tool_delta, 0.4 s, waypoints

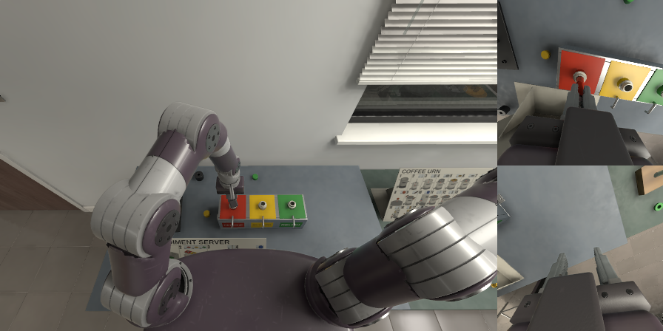R 437 750 164, 1 100 1, 96 0 -28, 52. L -64 753 375, 0 100 -1, 100 0 0, 10. Base. Head 0 55. Camera 1734, 0 82 57, 100 0 0

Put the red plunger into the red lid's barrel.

R500499500500500499500 L500500510499500500497 B500500500 E501500
